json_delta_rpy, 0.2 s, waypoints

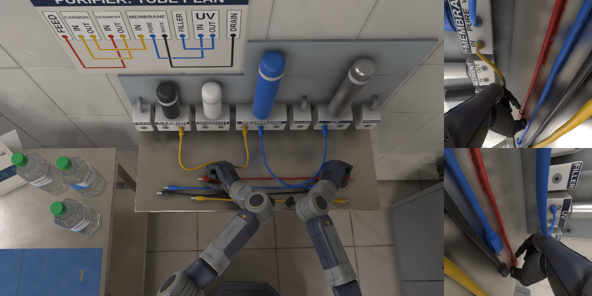R 563 -274 14, 4 -73 -69, 100 0 5, 10, tips 15 29 124, 15 65 126, 6 43 74, -10 40 66, -21 39 60. L 560 147 14, 2 73 -68, -100 -1 -4, 11, tips 15 -29 125, 15 -65 125, 7 -44 74, -10 -40 66, -21 -39 59. Base. Camera 253 106 1212, 32 0 -95, 0 -100 0

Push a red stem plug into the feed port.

{"right": {"position": {"x": 0.0, "y": -0.2, "z": -0.6}, "rotation": {"roll": 0.0, "pitch": 0.1, "yaw": 0.0}, "grip": 0.05, "thumb": {"thumb_x": 0.0, "thumb_y": 3.5, "thumb_z": 0.0}, "index": {"index_x": 0.0, "index_y": -4.5, "index_z": 0.0}, "middle": {"middle_x": 0.4, "middle_y": -0.1, "middle_z": 0.1}, "ring": {"ring_x": 0.0, "ring_y": -0.1, "ring_z": -0.1}, "little": {"little_x": 0.2, "little_y": 0.0, "little_z": 0.1}}, "left": {"position": {"x": 0.3, "y": 0.1, "z": -0.2}, "rotation": {"roll": -0.1, "pitch": 0.0, "yaw": 0.0}, "grip": 0.05, "thumb": {"thumb_x": 0.0, "thumb_y": -5.5, "thumb_z": 0.0}, "index": {"index_x": 0.0, "index_y": 4.0, "index_z": 0.1}, "middle": {"middle_x": 0.1, "middle_y": -0.2, "middle_z": 0.1}, "ring": {"ring_x": 0.0, "ring_y": 0.1, "ring_z": 0.0}, "little": {"little_x": -0.3, "little_y": -0.7, "little_z": -0.7}}, "base": {"forward": -0.1, "left": 0.0, "turn_left": 0.0}}
